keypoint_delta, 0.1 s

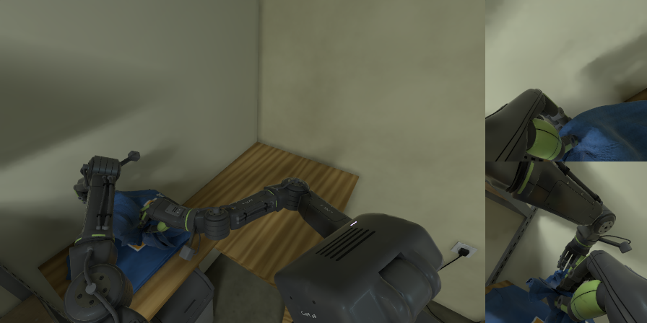R -290 535 414, -75 66 11, -61 -74 28, 2, tips 16 34 125, 21 51 126, 4 52 126, -12 49 122, -28 49 109. L -465 542 529, -14 99 4, 84 14 -52, 3, tips 16 -33 125, 23 -51 126, 6 -51 126, -12 -48 122, -27 -48 110. Base. Camera 1745, -1 60 80, 100 2 0

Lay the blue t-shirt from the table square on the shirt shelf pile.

R496505494497497502503504499t503534484i497480491m500490494r500499499l500501500 L497504497495500499503501494t503467486i496520491m500510495r500501500l500499500 B500500500
